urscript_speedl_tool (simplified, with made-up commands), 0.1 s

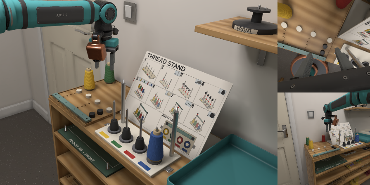R -127 438 1088, 0 100 -1, 97 -1 -24, 57. Camera 648, 2 46 89, 100 -4 0

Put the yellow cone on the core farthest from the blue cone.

speedl(in_tool([0.206, -0.178, 0.066, -0.03, 0.01, -0.07]), a=5)
rq_move(123)
